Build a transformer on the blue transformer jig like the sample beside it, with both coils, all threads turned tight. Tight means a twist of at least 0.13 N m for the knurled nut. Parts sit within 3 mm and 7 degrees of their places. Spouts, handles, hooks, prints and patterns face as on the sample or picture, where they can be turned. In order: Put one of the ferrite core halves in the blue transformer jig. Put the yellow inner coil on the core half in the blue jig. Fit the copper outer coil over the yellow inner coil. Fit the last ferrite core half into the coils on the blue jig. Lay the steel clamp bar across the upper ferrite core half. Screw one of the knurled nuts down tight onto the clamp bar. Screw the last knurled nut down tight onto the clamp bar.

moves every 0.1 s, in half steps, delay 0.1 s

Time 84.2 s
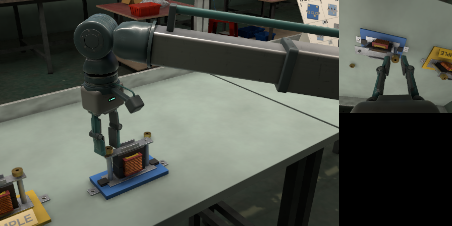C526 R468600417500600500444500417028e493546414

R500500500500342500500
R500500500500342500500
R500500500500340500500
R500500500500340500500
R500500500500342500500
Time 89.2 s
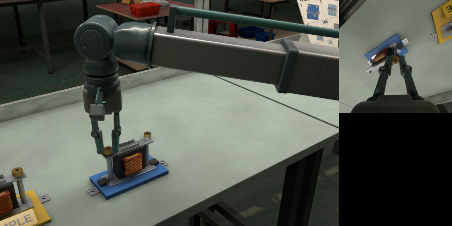C526 R469600417500600500400500501019e493546414

R499498501500658500500
R499498501500658500500
R499498501500658500500
R500498500500652500510
R500498500500612500508
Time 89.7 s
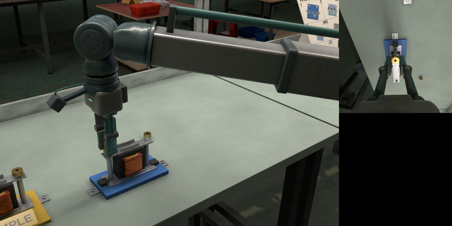C526 R468600417500600500451500587019e493546414

R500498500500568500500
hold
R500500500500502500500
R501500501500456500500
R500498500500408500500
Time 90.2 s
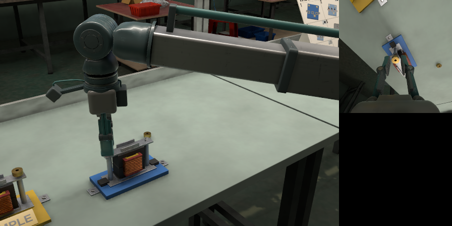C526 R468600417500600500486500599027e493546414

R500498500500370500500
R500498500500352500500
R500500500500346500500
R500500500500344500500
R500500500500342500500
